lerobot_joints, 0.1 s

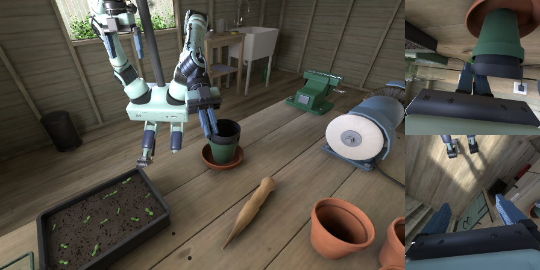R joints -53 31 1 44 -23 113 44, 292 58 253, 0 0 -100, 0 100 0, 94. L joints -4 15 -12 85 -65 19 55, 548 380 114, 77 31 -56, -36 93 2, 10. Torso joints 203. Camera 979 424 411, -81 -13 -58, -13 99 -4
{"right_j1.pos": -52.8, "right_j2.pos": 31.2, "right_j3.pos": 0.6, "right_j4.pos": 44.0, "right_j5.pos": -22.6, "right_j6.pos": 113.0, "right_j7.pos": 44.0, "right_grip.pos": 100, "left_j1.pos": -3.6, "left_j2.pos": 14.9, "left_j3.pos": -11.6, "left_j4.pos": 84.7, "left_j5.pos": -64.7, "left_j6.pos": 19.3, "left_j7.pos": 55.0, "left_grip.pos": 11, "t1.pos": 202.7}

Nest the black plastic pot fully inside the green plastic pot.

{"right_j1.pos": -52.8, "right_j2.pos": 31.2, "right_j3.pos": 0.6, "right_j4.pos": 44.0, "right_j5.pos": -22.6, "right_j6.pos": 113.0, "right_j7.pos": 44.1, "right_grip.pos": 100, "left_j1.pos": -3.5, "left_j2.pos": 14.7, "left_j3.pos": -11.4, "left_j4.pos": 84.6, "left_j5.pos": -64.2, "left_j6.pos": 19.6, "left_j7.pos": 54.4, "left_grip.pos": 9, "t1.pos": 202.7}
